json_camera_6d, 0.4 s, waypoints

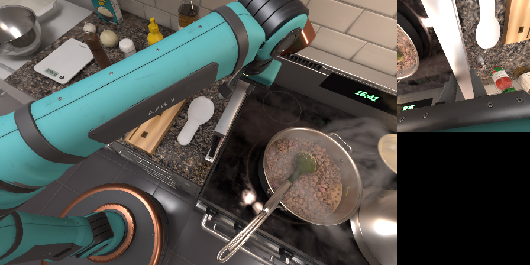R 118 -124 481, 9 17 98, -89 -43 15, 28. Camera 1512, 5 -43 -90
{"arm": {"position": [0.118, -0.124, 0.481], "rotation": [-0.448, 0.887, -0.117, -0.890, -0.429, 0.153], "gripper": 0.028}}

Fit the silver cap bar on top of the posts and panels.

{"arm": {"position": [0.117, -0.119, 0.489], "rotation": [-0.447, 0.887, -0.117, -0.890, -0.429, 0.153], "gripper": 0.000}}
